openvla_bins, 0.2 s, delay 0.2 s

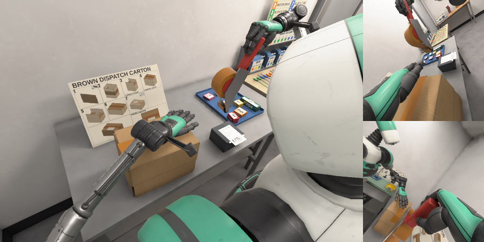R 248 -246 662, -54 78 31, -69 -19 -70, 16, tips 16 29 124, 22 61 126, 5 60 125, -10 43 56, -22 41 51. L -10 64 642, 4 54 84, -44 77 -47, 30, tips 55 -104 74, 27 -144 97, 4 -153 102, -18 -145 97, -39 -123 85. Base. Camera 692, 7 -74 -66

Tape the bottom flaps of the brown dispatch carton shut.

128 128 128 128 128 128 3 128 128 128 128 128 128 128 128 128 128 128 128 128 128 128 128 128 128 128 128 128 78 128 128 128 128 128 128 128 128 128 128 128 128 128 128 128 140 91 128
